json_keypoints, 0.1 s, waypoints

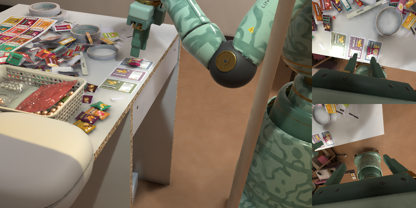R 405 -21 201, 0 0 -100, 0 -100 0, 110. L 485 206 60, 16 1 -99, -2 -100 -1, 39. Camera 213 1022 429, 22 -82 -52, -96 -28 4
{"right": {"points": [405.3, -21.4, 320.9, 405.1, 43.5, 200.9, 405.0, -86.5, 201.0]}, "left": {"points": [466.2, 205.1, 178.4, 484.7, 176.5, 59.6, 486.0, 235.6, 60.3]}}

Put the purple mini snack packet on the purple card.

{"right": {"points": [405.2, -22.1, 320.7, 405.2, 42.8, 200.7, 405.1, -87.2, 200.8]}, "left": {"points": [476.6, 281.1, 178.6, 494.2, 260.1, 59.8, 494.3, 303.2, 60.0]}}
